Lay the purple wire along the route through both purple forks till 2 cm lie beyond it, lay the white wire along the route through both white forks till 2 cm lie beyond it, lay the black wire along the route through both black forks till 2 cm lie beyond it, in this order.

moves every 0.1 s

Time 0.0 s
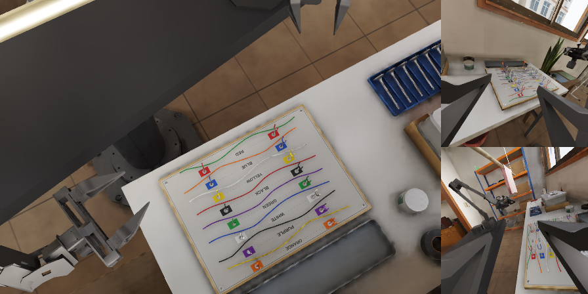C572 R461673290572509569569501428066 L550678368504522402400494495066

R501490500500500497500 L502496499499500499500
L502497497500501499500
L501498493502502499496
L500500485505504497500
L498501478508507495497
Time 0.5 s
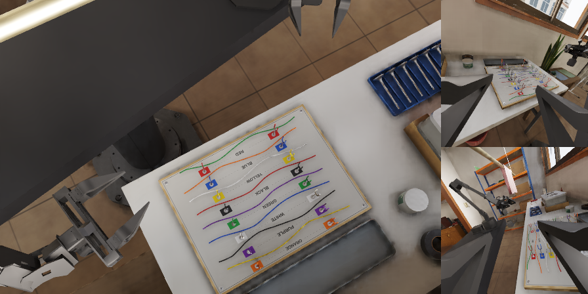C572 R461673290572509569569501428066 L550679366502525403400495497060

L495502471511510493500
L494503465514512491496
L493504462515513489500
L493505460516513488496
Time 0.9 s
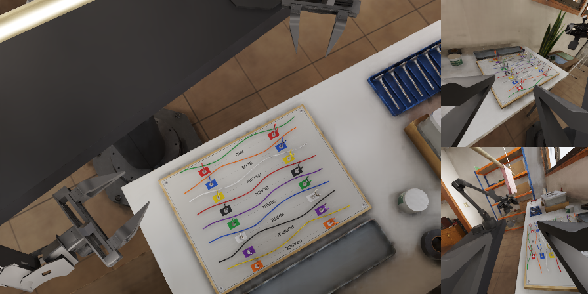C572 R461673290572509569569501428066 L547682356492541409401502510052

L493505460516513488500
L493505460516514488497
L493504460515514488500
L493504460515514488496
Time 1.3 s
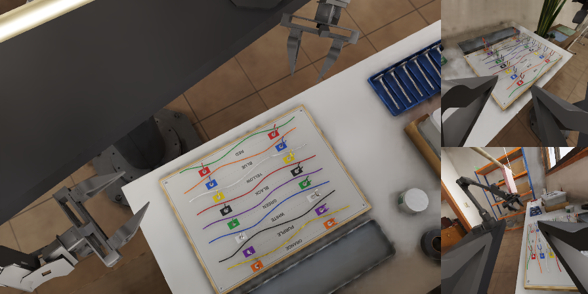C572 R461673290572509569569501428066 L544686345485559421404509525045

L492504460515515488500
L490505460516516489497
L489505460516517489500
L490504459516516488496
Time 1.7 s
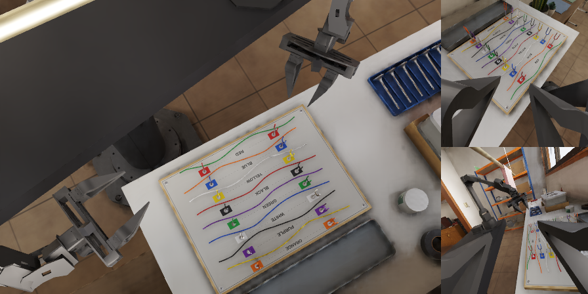C572 R461673290572509569569501428066 L540690333479575437410510542038

L490502459515516488500
L491502458515516488496
L491502459515516488500
L492502459516516488497
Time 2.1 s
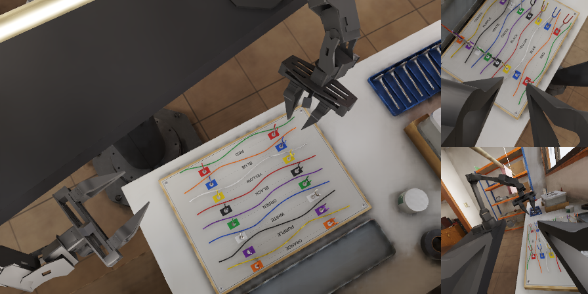C572 R461673290572509569569501428066 L537694322480588456419510558031

L492502459515515488500
L492502459515515489497
L492504460514514489500
L492508462512512490497
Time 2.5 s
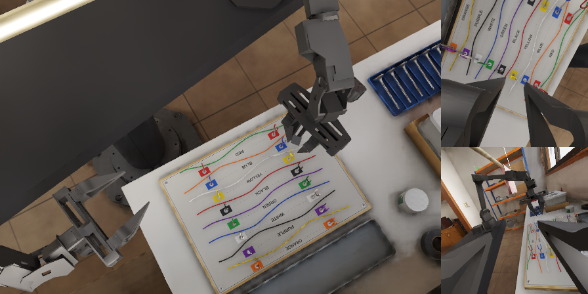C572 R461673290572509569569501428066 L535698311485596477430506571025

L493514465510511490500
L493520468507509491500
L494523473505508492500
L494522477502506494500
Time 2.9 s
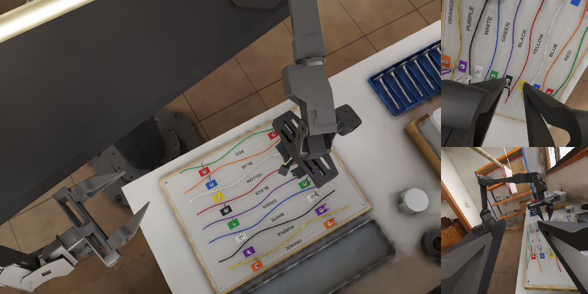C572 R461673290572509569569501428066 L533707303492599489438503579024

L495517481501505495500
L496510485500504496497
L496503488
hold
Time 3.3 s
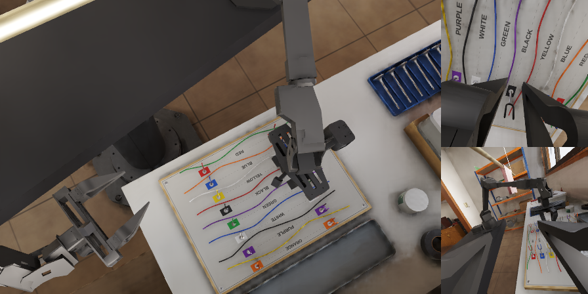C572 R461673290572509569569501428066 L532713300495600492441503581021

hold
hold
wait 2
L497492489495501500489
L496495486494502501500
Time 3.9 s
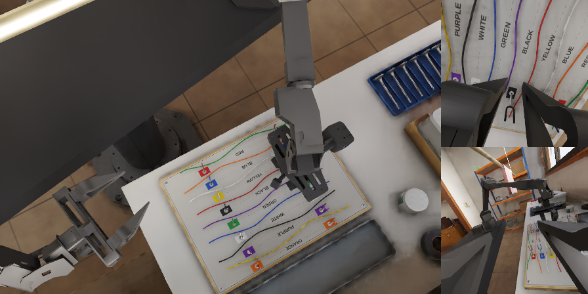C572 R461673290572509569569501428066 L532714299495600492442504581011

L494499482493503502500
L493503482493503502500
L493507486
L493510491496502501500
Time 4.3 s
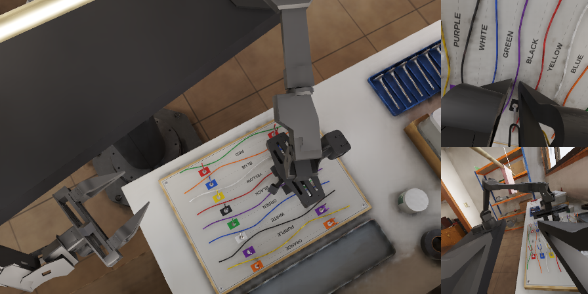C572 R461673290572509569569501428066 L531718296493599488443506582010

L494507494498501501500
L495505497
hold
L497500498499501500500
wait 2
L496500498499501500495
